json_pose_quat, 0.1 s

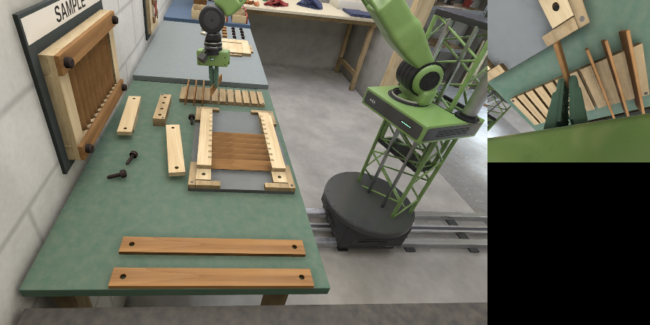R 887 -161 75, -5 11 -99, 88 -47 -9, 5. Base. Camera 1204 899 564, -33 -73 -60, -94 34 11
{"arm": {"position": [0.887, -0.161, 0.075], "rotation": [0.060, -0.857, -0.512, -0.009], "gripper": 0.005}, "base": [0.000, 0.000, 0.000]}

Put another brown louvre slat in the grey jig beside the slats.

{"arm": {"position": [0.888, -0.122, 0.074], "rotation": [0.126, -0.902, -0.411, -0.017], "gripper": 0.000}}
